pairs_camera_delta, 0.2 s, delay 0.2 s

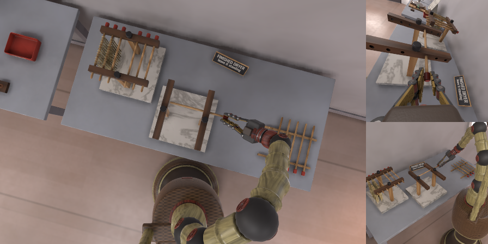R 206 -18 1172, -65 -39 66, 26 -92 -29, 17. Base. Camera 1412, 0 -7 -100

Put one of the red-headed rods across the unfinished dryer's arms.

position x=-20 y=-4 z=+1 rotation rx=-0.1 ry=+0.0 rz=+0.5 grip=-9 | base forward=+0 left=+0 turn_left=+0.0
